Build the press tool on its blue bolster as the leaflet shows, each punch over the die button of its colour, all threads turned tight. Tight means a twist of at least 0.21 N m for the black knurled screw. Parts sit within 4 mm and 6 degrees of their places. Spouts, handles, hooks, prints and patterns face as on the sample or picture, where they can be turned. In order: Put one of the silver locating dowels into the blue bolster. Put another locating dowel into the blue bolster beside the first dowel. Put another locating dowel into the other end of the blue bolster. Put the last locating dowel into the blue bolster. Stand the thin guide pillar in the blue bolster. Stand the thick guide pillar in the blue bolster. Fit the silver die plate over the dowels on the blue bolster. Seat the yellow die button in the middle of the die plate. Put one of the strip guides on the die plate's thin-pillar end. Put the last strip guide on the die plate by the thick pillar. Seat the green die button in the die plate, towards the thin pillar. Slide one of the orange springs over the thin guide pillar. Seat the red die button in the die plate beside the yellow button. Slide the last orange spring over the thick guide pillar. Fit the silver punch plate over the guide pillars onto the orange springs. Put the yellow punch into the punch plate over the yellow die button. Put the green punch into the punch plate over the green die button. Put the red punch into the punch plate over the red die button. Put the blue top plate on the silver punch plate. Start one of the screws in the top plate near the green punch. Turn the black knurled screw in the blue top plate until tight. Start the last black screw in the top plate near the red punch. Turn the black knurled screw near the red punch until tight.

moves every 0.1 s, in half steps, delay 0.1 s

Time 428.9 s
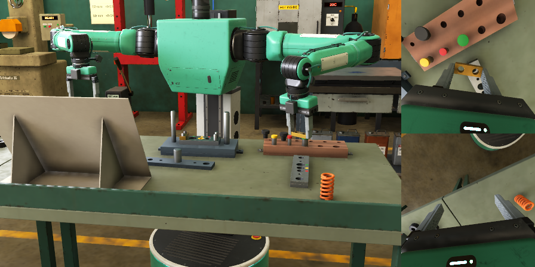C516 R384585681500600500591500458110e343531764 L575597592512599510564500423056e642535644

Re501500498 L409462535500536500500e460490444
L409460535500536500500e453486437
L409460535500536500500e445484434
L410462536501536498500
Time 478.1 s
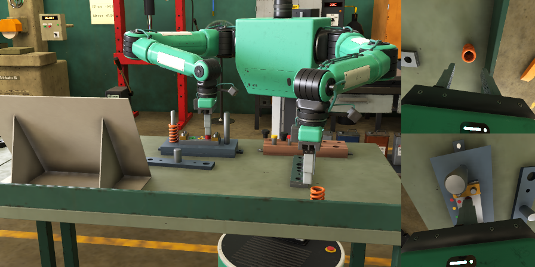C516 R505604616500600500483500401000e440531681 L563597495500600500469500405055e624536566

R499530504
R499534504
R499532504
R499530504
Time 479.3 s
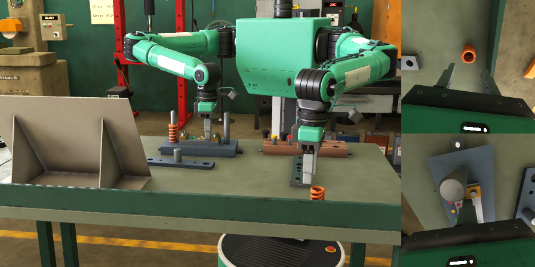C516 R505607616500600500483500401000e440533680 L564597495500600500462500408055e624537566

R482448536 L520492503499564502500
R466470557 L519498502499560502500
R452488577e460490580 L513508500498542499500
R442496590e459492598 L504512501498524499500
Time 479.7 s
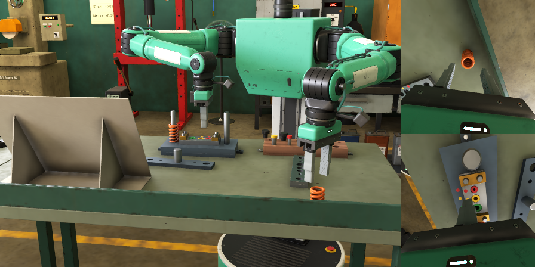C516 R501598623500600500483500401000e436529689 L568597494500600500425500434055e628537566

R439498594 L502508504500510500500
R440496596 L502502504500502500500
R440494596
R440496596
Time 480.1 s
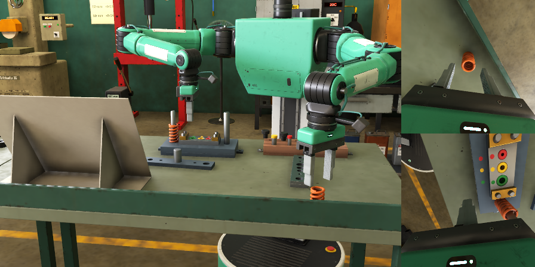C516 R488597643501600500483500401000e427528713 L568599494500600500418500442055e629538566

R442496594e492502626
R442496594e502504631
R442496594e512510634
R440496596e523514633 Le492494501
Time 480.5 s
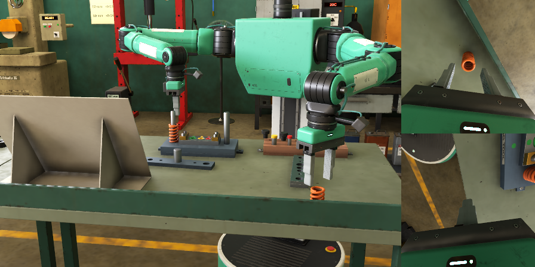C516 R474596664501600499483500401000e425529743 L568599494500600500418500442055e629538566

R440496593e533516633
R441496591
R451498581
R462502564
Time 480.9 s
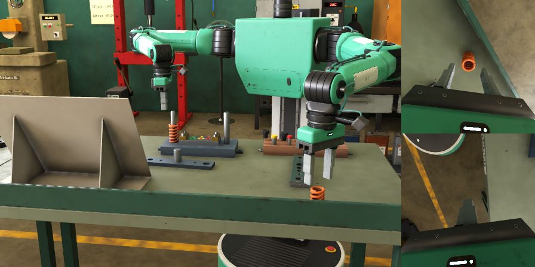C516 R461596685501600500483500401000e433533774 L568598494500600500418500442055e628537566

R478510538
R489516517
R496512505
hold
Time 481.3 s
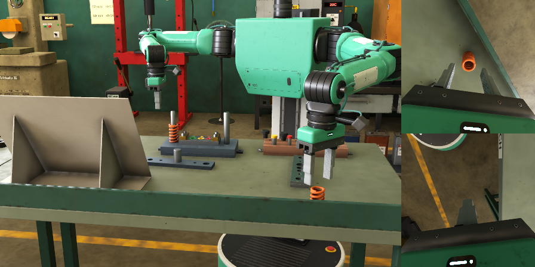C516 R455598694501600500483500401000e440535786 L568598494500600500418500442055e628537566

hold
hold
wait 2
R503498500
R504498501
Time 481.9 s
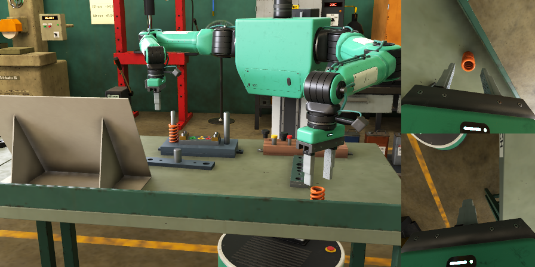C516 R455599694501600500483500401000e440535786 L568599494500600500418500442055e628537566

R504498501
hold
hold
L503508502
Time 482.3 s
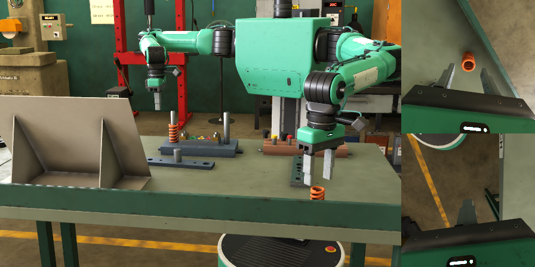C516 R456599694501600500483500401000e440535785 L568599494500600500418500442055e628537566

L503520502
L504532501
L503536500
L502532501
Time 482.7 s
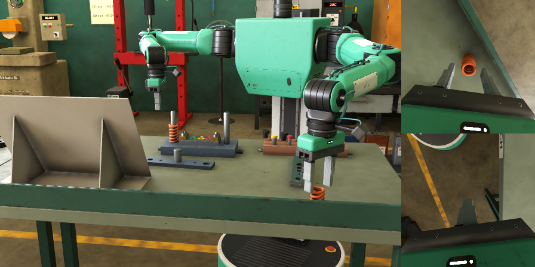C516 R455599694501600500483500401000e440535785 L569604494500600500418500442055e628539566

L500524503
L503512502
hold
hold
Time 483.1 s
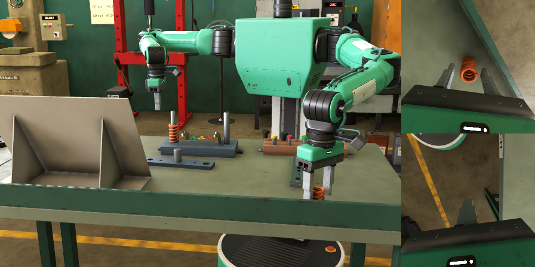C516 R455599694501600500483500401000e440535785 L568609494500600500418500442055e627542566

L502498501500502500460
L502498501500502500460
L500498503500500500460
L503498502500498500468
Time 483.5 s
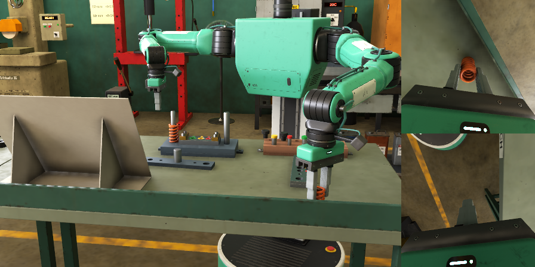C516 R455599694501600500483500401000e440535785 L568609494500600500418500443032e627542566

hold
hold
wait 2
L502484501
L501470506
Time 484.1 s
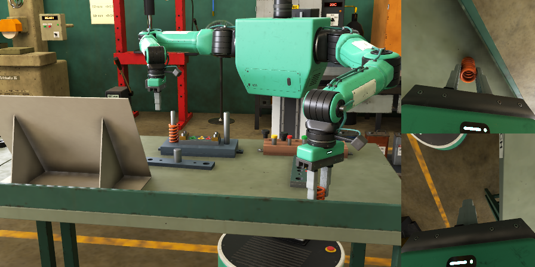C516 R455599694501600500483500401000e440535785 L568609494500600500418500442031e627542566

L495454516
L490446533
L480452558e533476500
L471466582e536480500
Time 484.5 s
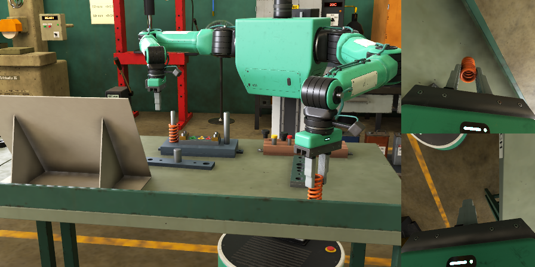C516 R456599694501600500483500401000e440535786 L567600497500600500418500442031e631538566

L464470594e532484502
L462470600
L461470602
L461468602
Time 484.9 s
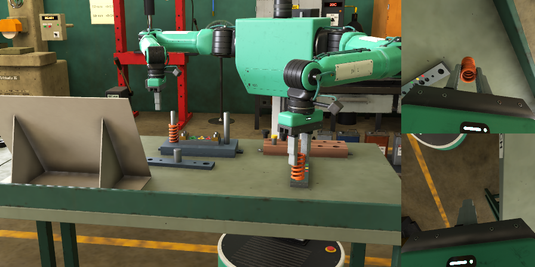C516 R456599694501600500483500401000e440535785 L560593517500600499418500442031e639534566

L461468602
L461470602e494482501
L461470602
L461470602
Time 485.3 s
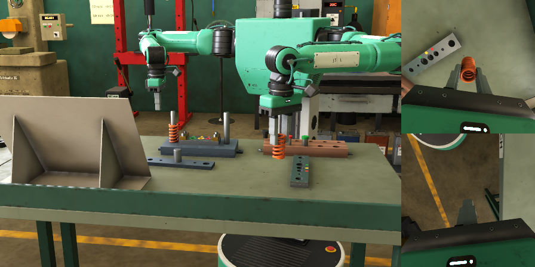C516 R455599694501600500483500401000e440536785 L551587539500600500418500442031e641532566

L461468602
L462470600
L461470599
L462470600e457480499
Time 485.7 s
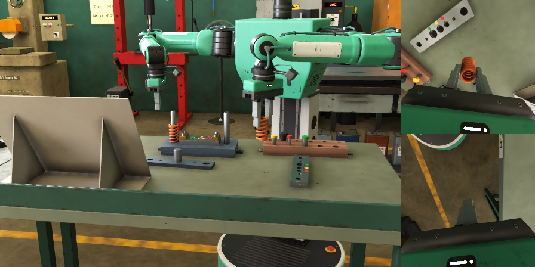C516 R455599694501600500483500401000e440536785 L542581561500600500418500442031e636529566

L462470600500502500500
L462470600
L464470601
L463470598502500501500
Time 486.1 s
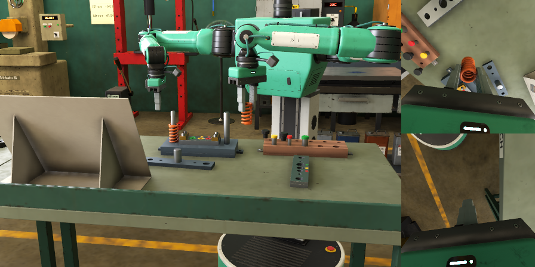C516 R455599694501600500483500401000e439535785 L534574583500600499418500443031e625525566

L465470597e439476510
L466470595e432472515
L470476583
L478484564
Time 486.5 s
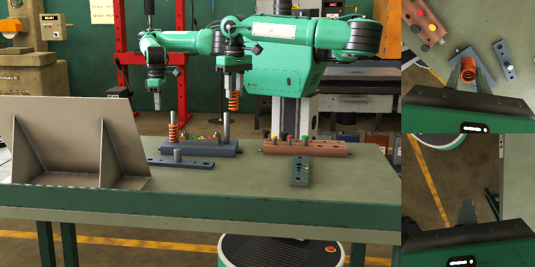C516 R455599694501600500483500401000e439535785 L525568605500600499418500443031e611520569

R503498500 L489500537
L496512518
hold
hold
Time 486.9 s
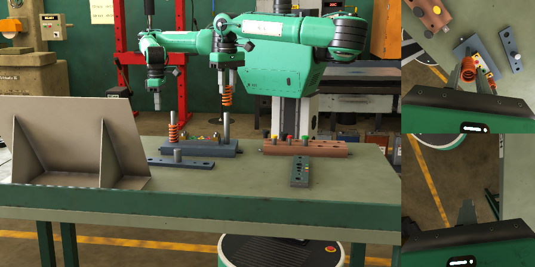C516 R455599694501600500483500401000e439535785 L522568614500600500418500443031e604519571

hold
L502508501
L503518500
L504522501
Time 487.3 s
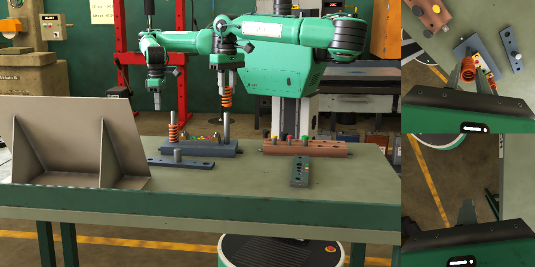C516 R455599694501600500483500401000e439535785 L521569614500600500418500443031e604520571

L506522499498500499500
L503518500
L502512501500500500500
L504506501
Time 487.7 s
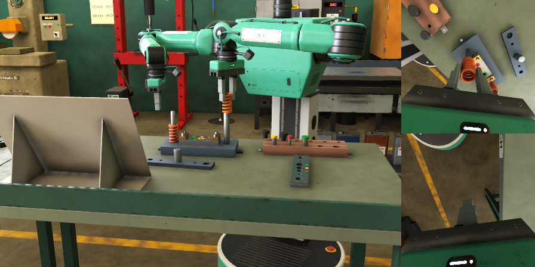C516 R455599694501600500483500401000e439535785 L521574614500600499418500443031e603522570

L504500501
hold
hold
L504510501
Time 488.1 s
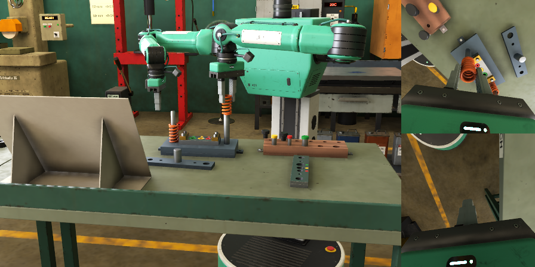C516 R455599694501600500483500401000e439535785 L521575614500600499418500443031e604523570

L504526501
L503546500e496524499
L503560500e496528499
L503566500e496536499
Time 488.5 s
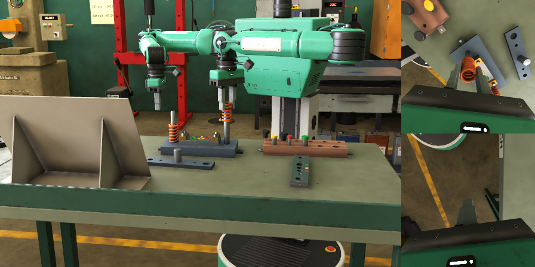C516 R455599694501600500483500401000e439535785 L522583614500600499418500443031e604526570

L502566501e496538499
Re498502499 L502560501e497532500
L504552501
L504536501
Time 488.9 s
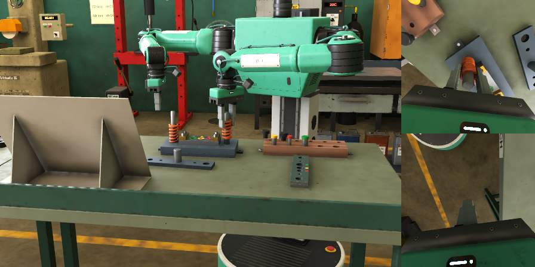C516 R455599694501600500483500401000e439535785 L522598614500600500418500443031e603533570

L503518500
L503508500
hold
hold
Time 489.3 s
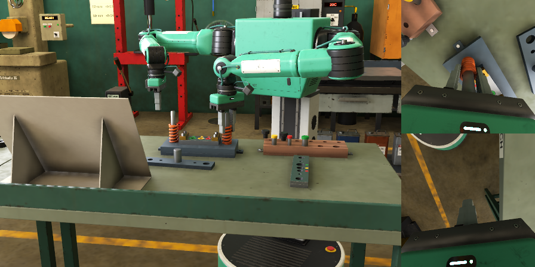C516 R456599694501600500483500401000e439535785 L522601614500600500418500443031e603536570

L503502500
L503500500500500500510
hold
hold
hold
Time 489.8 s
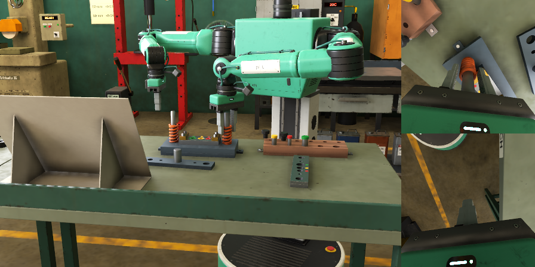C516 R455599694501600500483500401000e439535785 L522601614501600500418501443041e603537570

hold
hold
L502486501
L503468502
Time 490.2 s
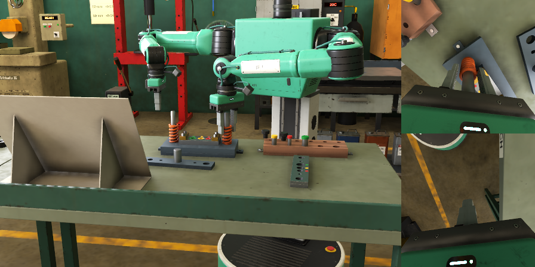C516 R455599694501600500483500401000e439535785 L522601614501600500418500443041e603537570

L503442502
L504422501
L507422498
L512436491500504500500e510460500
